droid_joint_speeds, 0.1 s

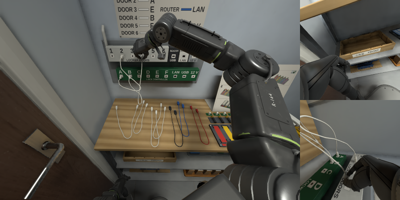R joints 113 49 -90 90 84 -56 -34, 641 -217 1156, 64 -30 -71, 43 90 0, 2, tips 13 27 104, 14 47 105, 6 38 53, -8 35 48, -18 35 44. L joints -29 4 -26 126 0 -68 23, 265 17 661, -23 -32 -92, -97 13 20, 81, tips 13 10 103, 18 -89 104, 3 -90 105, -11 -90 102, -24 -88 86. Torso joints 646. Base. Head -24 40. Camera 130 -36 1326, 70 -31 -64, -41 -91 0

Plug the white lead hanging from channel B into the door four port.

[0.00, 0.00, 0.00, 0.00, 0.00, 0.00, 0.00, 1.00, 0.000, 0.000, 0.000, 0.000, 0.000, 0.000, 0.000, 0.000, 0.000, 0.000, 0.000, 0.000, 0.000, 0.000, 0.000, 0.00, 0.00, 0.00, 0.00, 0.00, 0.00, 0.00, 0.00, 0.000, 0.000, 0.000, 0.000, 0.000, 0.000, 0.000, 0.000, 0.000, 0.000, 0.000, 0.000, 0.000, 0.000, 0.000, 0.000, 0.000, 0.000, 0.00, 0.00, 0.00]
